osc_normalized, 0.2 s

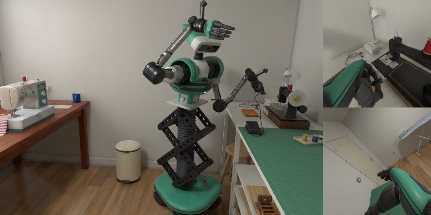R 425 -421 621, 94 27 -20, 26 -96 -9, 96, tips 15 -12 123, 21 106 124, 4 106 125, -13 107 122, -28 104 102. L 404 377 189, 44 8 -89, 17 -98 -1, 2, tips 18 -34 106, 19 -56 108, 6 -45 63, -10 -43 56, -22 -42 50. Base. Camera 885 -1579 555, -57 78 -25, 81 59 1

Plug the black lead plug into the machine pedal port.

[0.000, 0.000, 0.000, 0.000, 0.000, 0.000, -1.00, 0.000, 0.000, 0.000, 0.000, 0.000, 0.000, 0.000, 0.000, 0.000, 0.000, 0.000, 0.000, 0.000, 0.000, 0.000, -0.011, 0.015, -0.040, -0.008, 0.011, 0.028, 1.00, 0.000, 0.000, 0.000, 0.000, 0.000, 0.000, 0.000, 0.000, 0.000, 0.000, 0.000, 0.000, 0.000, 0.000, 0.000, 0.000, 0.000, 0.000]
